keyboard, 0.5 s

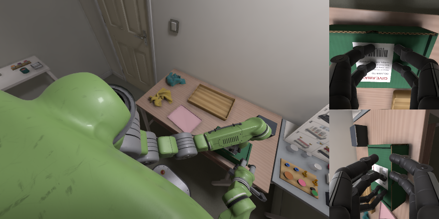R 402 628 74, 63 59 50, -35 79 -50, 18, tips 18 -17 147, 18 17 147, -18 17 147, -18 -16 146. L 381 673 195, 2 100 2, -82 0 57, 31, tips 19 24 147, 18 -24 147, -18 -23 147, -18 24 146. Base. Camera 763, 0 83 56, 100 0 0

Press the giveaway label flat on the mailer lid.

R> x1 L> d27 r6 w38
